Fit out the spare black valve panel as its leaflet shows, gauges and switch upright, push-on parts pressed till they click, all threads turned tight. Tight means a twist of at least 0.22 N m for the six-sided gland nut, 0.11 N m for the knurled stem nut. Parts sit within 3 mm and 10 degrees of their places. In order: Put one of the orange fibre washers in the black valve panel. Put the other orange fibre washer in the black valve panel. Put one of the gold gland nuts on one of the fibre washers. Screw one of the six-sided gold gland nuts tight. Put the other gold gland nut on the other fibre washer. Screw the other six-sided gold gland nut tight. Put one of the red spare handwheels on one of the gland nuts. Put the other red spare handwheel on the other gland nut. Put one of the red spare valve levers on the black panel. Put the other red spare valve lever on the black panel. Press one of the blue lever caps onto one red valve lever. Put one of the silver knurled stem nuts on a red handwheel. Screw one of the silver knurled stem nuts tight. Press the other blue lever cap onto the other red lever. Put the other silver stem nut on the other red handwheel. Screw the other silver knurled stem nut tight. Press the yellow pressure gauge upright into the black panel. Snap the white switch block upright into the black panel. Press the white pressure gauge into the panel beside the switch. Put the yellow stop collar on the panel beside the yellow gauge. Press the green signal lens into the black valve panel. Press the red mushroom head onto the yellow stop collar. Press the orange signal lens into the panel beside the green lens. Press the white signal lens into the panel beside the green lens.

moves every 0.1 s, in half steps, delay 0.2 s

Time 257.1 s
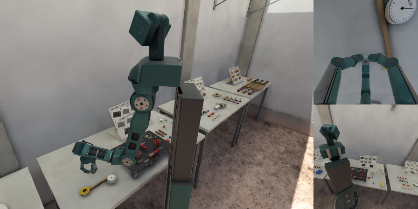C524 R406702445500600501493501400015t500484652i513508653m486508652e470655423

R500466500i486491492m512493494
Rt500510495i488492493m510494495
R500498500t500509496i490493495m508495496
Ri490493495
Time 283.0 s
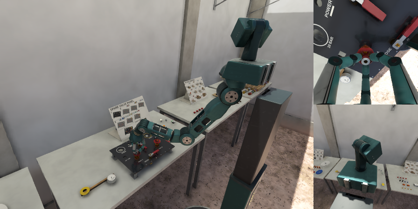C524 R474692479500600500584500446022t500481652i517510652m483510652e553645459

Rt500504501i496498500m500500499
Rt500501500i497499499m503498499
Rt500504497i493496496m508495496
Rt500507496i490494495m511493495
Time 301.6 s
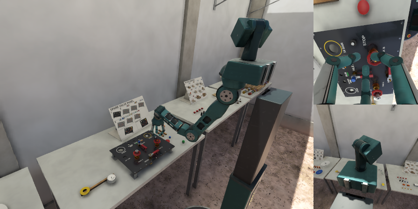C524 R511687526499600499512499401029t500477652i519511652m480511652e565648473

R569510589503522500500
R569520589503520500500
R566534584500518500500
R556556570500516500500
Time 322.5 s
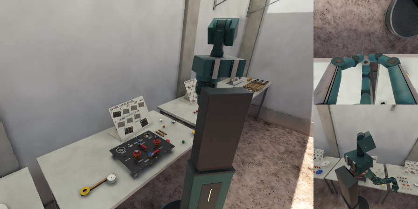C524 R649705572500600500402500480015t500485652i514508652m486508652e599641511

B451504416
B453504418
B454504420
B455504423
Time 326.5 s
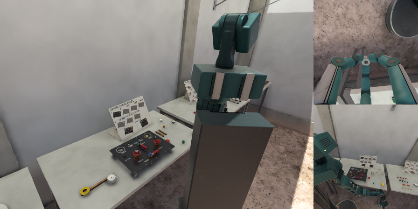C524 R646705505500600500400500491015t500485652i514508652m486508652e590642450

R465494502500498500500 B500500500
R428488505500494500500
R403486507500490500500m512492493
R396482509500490500500
R394484508500490500500
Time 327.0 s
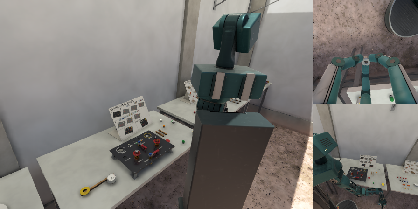C524 R636703506501600500401501488015t500485652i514508652m486508652e582646446

R397484508499488502500
R397484508499486502500
R396484509499486502500
R396484509499486502500
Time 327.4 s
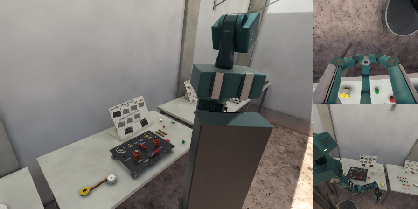C524 R614699507501600500402501479015t500485652i514508652m486508652e572650442

R394484508500484503500
R397484508500482503500
R397484508499482502500
R397484508499482502500
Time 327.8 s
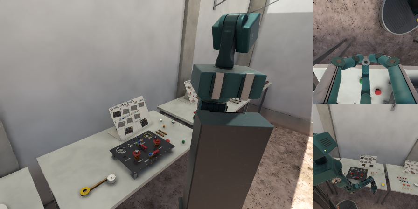C524 R591696509501600500405501468015t500485652i514508652m486508652e564652439

R396484509499482502500
R396482509500482500500
R396482509502482501500
R396484506500482503500
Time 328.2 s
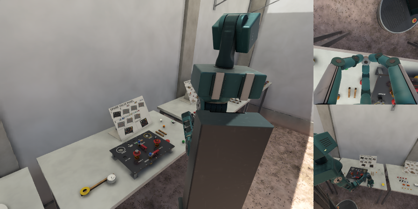C524 R569692510501600500410501456015t500485652i514508652m486508652e558652439

R397484508499482502500
R396484509499482502500m512492493
R396484509499484502500i487493492m512492493
R396484509500484503500m512492493
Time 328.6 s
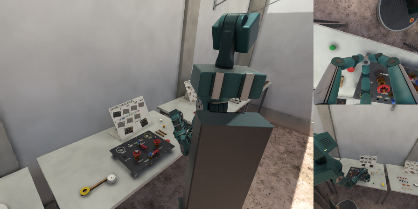C524 R547689512501600500417501444015t500485652i514508652m486508652e550650442

R396484509502484501500m512492494
R397488508500486500500i487493493m512492493
R401494506499488502500m512492493
R422508506499492502500m512491493
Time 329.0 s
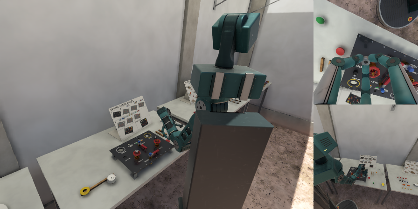C524 R527686514501600500423501436015t500485652i514508651m486508652e543647446

R448518503502494501500m512491493
R475514502m512491493
R492504501m512491493
R500500500499500502500m512491493
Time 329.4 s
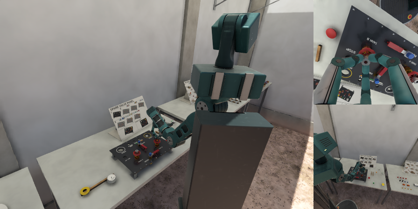C524 R510688515501600500428501431015t500485652i514508651m486508652e534642449

Rm512491493
Rm512491493
Rm512491493
R501504498m512491493
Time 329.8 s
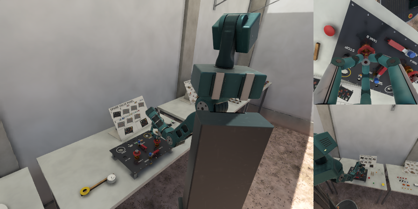C524 R509688515500600500428500431015t500485652i514508651m486508652e534642449

R503508497i488493494m512491493
R503512497m512491493
R501512498m512491493
R500510500i487493493m512491493
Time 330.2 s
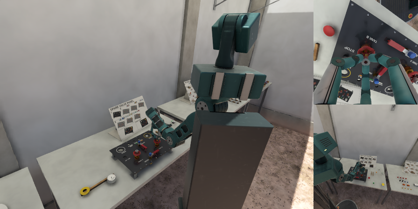C524 R510689514500600500428500431015t500485652i514508652m486508652e534643449

R500510500i487493493m512491493
R500510500i487493493m512491493
Rm512491493
Ri487493493m512491493
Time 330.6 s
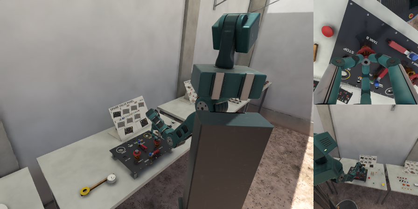C524 R510691514500600500428500431015t500485652i514508652m486508652e534643449

Rm512491493
Rt500508496i489494494m511491494
R501502498500512500500t499509496i487493494m512491493
R500502500500542500500m512491493
R498502499500570500500m512491493
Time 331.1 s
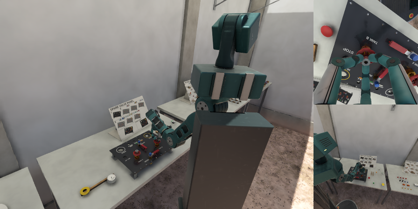C524 R510692514500600500428500431015t500485652i514508652m486508652e534643449

R500502500500582500500i487493493m512491493
R500502500498572499500t500506497i492496496m507494496
R500502500498542499500t500501499i499499499m501499499
R500502500498500499500t500499500i501500500m499500500
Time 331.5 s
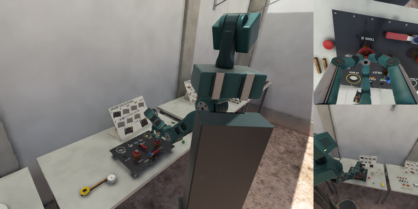C524 R510692514500600500404500473015t500485652i514508652m486508652e530636456

R500502500499444502500t500499500i501501500m499501500
R500502500499404502500t500498500i502501500m498501500
R500500500500386500500t500498500i502501500m498501500
R500498500503384500500t500498500m498501500
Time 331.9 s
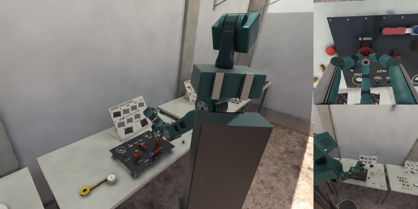C524 R509692514500600499409499459019t500483652i515509652m484509652e532640452

R500500500502384501500t500498500
R500500500502386501500t500498500i501501500
R502500501502386501500
R502498501502404501500t500505500i496498500m503498500
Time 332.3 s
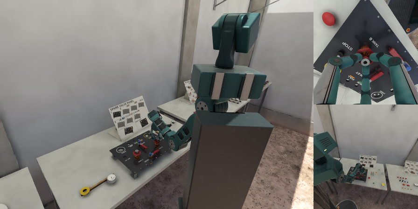C524 R509692514500600499470499405023t500480652i517510652m482510652e540648443

R502498501502450501500t500505500i496498500m504498500
R502500501502506501500t500505500i496498500
R500502500500560500500t500499500i496498500m504498500
R498500499500596500500t500502499i499499499m502499499
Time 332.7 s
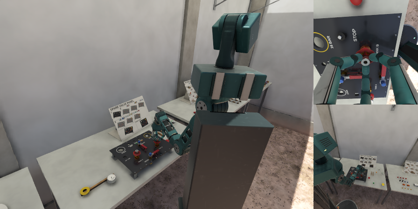C524 R510692514500600500521500402018t500483653i515509652m484509652e544649441

R498500499500610500500t500507497i494497497m507496497
R500500500500610500500t500512495i490494494m511494494
R500500503500610500500t500513494i488493493m513492493
R500498503501610498500
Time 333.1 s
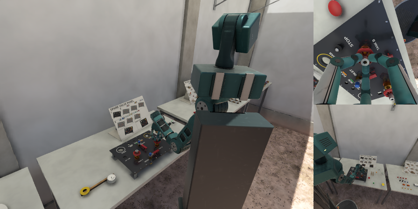C524 R509692514500600500455499411016t500483653i513508652m486508652e537646445

R502498501500612497500
R502498501498596499500t500507497i493496496m507495496
R502498501498556499500t500501500i499499500m501499500
R502498501500504500500t500499500i501500500m499500500
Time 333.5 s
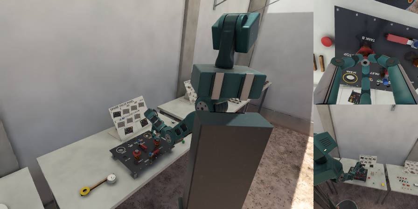C524 R509692514500600500405500470015t500484652i513507652m486508652e530637456

R503498500499444502500t500499500i501501500m499501500
R503500500499402502500t500498499i501501499m498501499
R501500498500388500500t500497499i501501499m498501499
R500500500502386501500t500497500i502501500m497501500
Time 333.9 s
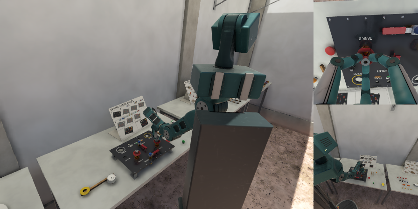C524 R509692514500600499409500459019t500482653i515509652m484509653e532640452

R500502500502386501500
R500500500502386501500
R500500500502386501500i501501500
R500500500502404501500t500505500i497498500m503498500
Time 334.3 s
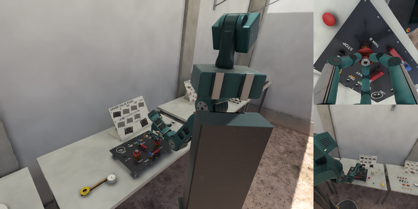C524 R510692514501600499469499405024t500479652i517510652m482510652e540648443

R500500500502450501500m504498500
R500500500502504501500t500505500m504498500
R500502500499560502500t500500499i497498500m504498500
R498502499499596502500t500502499i499500500m502499499
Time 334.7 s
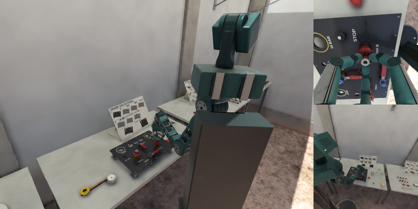C524 R510692514501600500522500402019t500482653i515509652m484509652e544650441

R500500500500610500500t500507497i495497497m506496496
R500500500501610498500t500511496i490494494m511494494
R500500500498610499500t500513494i488493493m513492493
R502498501498610499500
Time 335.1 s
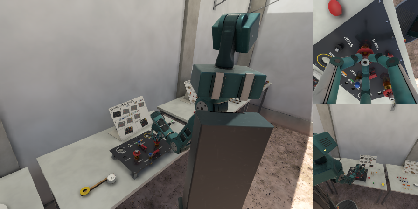C524 R509692514499600500465500406017t500483653i514508652m485509652e539647443

R502498501500610500500
R502498501501596498500t500507497i493496496m508495496
R502498501498556499500t500501500i499499500m501499500
R502498501498504499500t500499500i501500500m499500500
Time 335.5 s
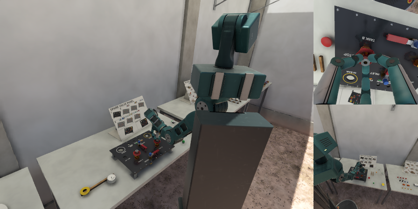C524 R509692514500600500408500461015t500484652i513507651m486508652e531639453

R502498501499444502500t500498500i501501500m499501500
R501500498499404502500t500498499i501501499m498501499
R501500498500388500500t500497500i501501499m498501500
R500500500502384501500m498501500
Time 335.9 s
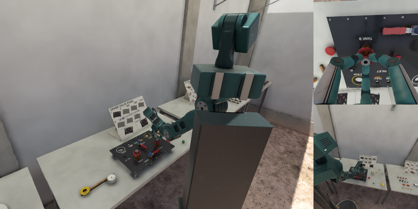C524 R509692514500600499405500468019t500482653i515509652m485509652e530638455

R500500500502386501500
R501500498502386501500t500499500i502501501
R501500498502386501500
R502500501502404501500t500505500i498499501m503498500
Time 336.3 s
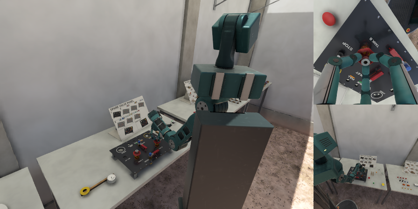C524 R509692514500600499460499408023t500480652i516509651m483510652e538646445

R502500501502450501500t500505500
R500500500502506501500t500505500i496498500m503498500
R498502499499560502500t500500499i496497500m499500500
R498502499497596500500i496498500
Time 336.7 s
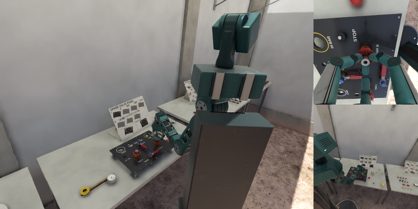C524 R510692514500600500522500403020t500483653i516509652m484509652e544650441

R500500500500610500500t500503499i499499499m502499499
R500500500501610498500t500508498i494497496m507496497
R497500500501610498500t500511496i489493493m512493494
R499498502498612499500t500511495i486492492m514492493
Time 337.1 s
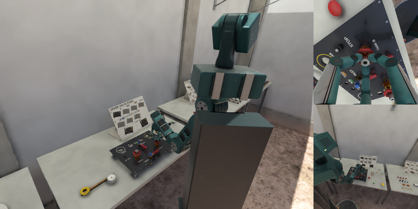C524 R510692514499600500455500411018t500483652i514508653m484509652e537646445

R499498502498612499500
R499498502498596499500t500506497i492495496m508495496
R500496503498556499500t500501500i499499500m501499500
R500498503498522499500t500499500i501500500m499501500
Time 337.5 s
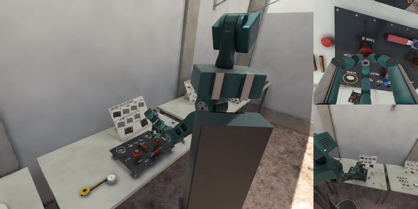C524 R509692514500600500405500470015t500485652i513507652m485508652e530637455

R502498501500506500500t500498500i501501500m498501500
Rt500498499i501501499
Rt500497500i502501499m498501500
Rm498501500
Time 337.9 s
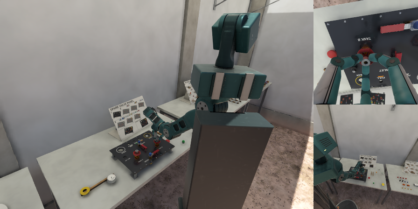C524 R510692514500600500401500486019t500483652i515509653m483510652e529635457

R500500500500482500500
R498500499500440500500t500499500i501501500m501500500
R498500499499402502500t500499500m501500500
R501500498500388500500t500499500
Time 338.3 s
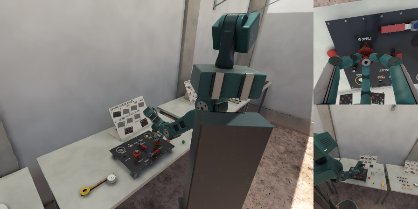C524 R510692514500600500402500482024t500480652i517510652m482511652e529636456

R501500498500386500500t500499500
R501500498500386500500i501500500m499500500
R502500501502388501500
R502500501502386501500
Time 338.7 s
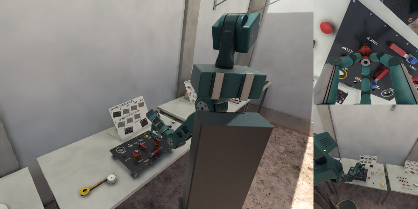C524 R509692514500600499451499413024t500479652i518510652m482510652e538646445

R500500500502404501500t500504500i497498500m503498500
R500500500502450501500m504498500
R501500498502506501500t500505500
R501502498500560500500t500505500i496498500m504498500
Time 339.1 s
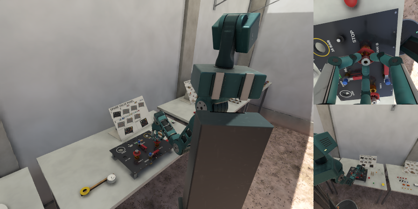C524 R509692514500600500521500402022t500481652i517510652m483510652e544649441

R500502500498596499500t500499500m499500500
R500500500500610500500i496498501
R500500500500612500500t500505498i497498498m505497498
R499500502500610500500t500511496i493496496m511493495
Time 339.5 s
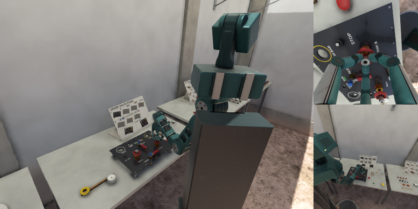C524 R509692514500600500474500403018t500482653i514508653m484509653e539647444

R499500502500610500500t500514494i489493492m516491492
R499498502498610499500
R499498502498596499500t500506497i493496496m509494495
R499498502498558499500t500501500i499500500m501499500
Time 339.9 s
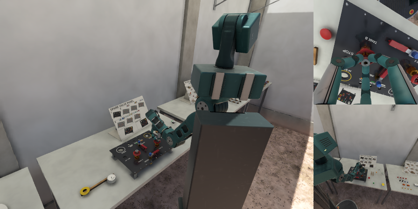C524 R510692514499600500418500443015t500485652i513507652m485509652e533642450

R499498502500504500500t500499500i501501500m499501500
R499498502499444502500t500498500i501501500m498501500
R500498500499404502500t500498500i501501500m498501500
R500500500500388500500t500498500i502501500m497502500
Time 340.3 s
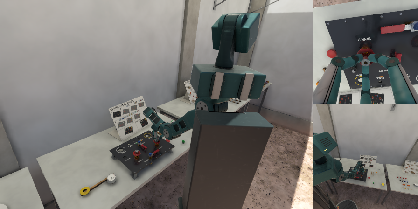C524 R509692514500600500403500476018t500483653i515508652m484509653e530638454

R500500500500386500500t500497500i503502500
R501500498500386500500i502501500m499501500
R501500498502386501500i502501500
R503502500502386501500
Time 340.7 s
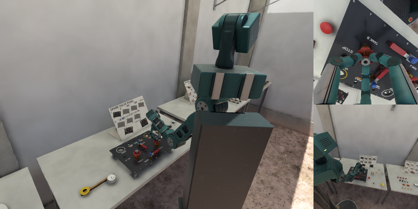C524 R509692514500600499441499419023t500481653i517510652m482511653e536644447

R503500500502404501500t500505500i496498500m504498500
R502500501502450501500m505497500
R500500500502504501500t500505500i496497500m505497500
R498502499499560502500t500500499i495497500m505497500
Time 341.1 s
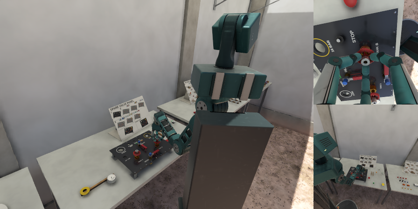C524 R510692514500600500521500402022t500482653i516510653m483510653e544650441

R500502497497596500500i498499500m501500499
R500500500498610499500t500506498i495497497m506497497
R499500502501612498500t500511496i491494494m510494494
R500500503501610498500t500514494i487492492m514491492
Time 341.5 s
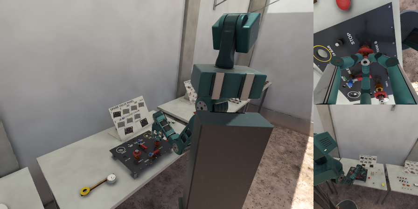C524 R510692514499600499485499401018t500482653i514508653m485508653e541648442

R500500503501610498500i488493493
R500498503498610499500
R502498501498596499500t500507497i493495496m508495496
R503498503498558499500t500501499i499499499m501499499
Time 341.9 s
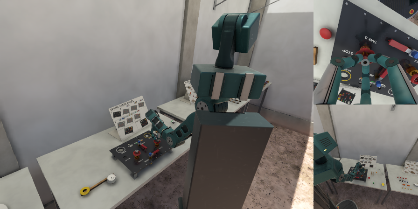C524 R509692514500600500418500443015t500484652i513507652m486508652e533642450

R503498503498504499500t500499500i501500500m499500500
R503498500499446502500t500498500i501501500m499501500
R501500498499404502500t500498500i501500500m498501500
R501500498500386500500t500498500i501501499m497502500
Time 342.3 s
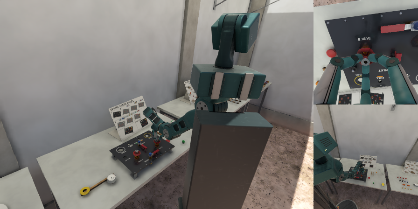C524 R509692514500600500403500477018t500482653i515509653m485509653e530638455

R501500498500384500500t500497500i502501499m497502500
R501500498500386500500t500498500
R500500500502386501500i502501500
R502500501502386501500
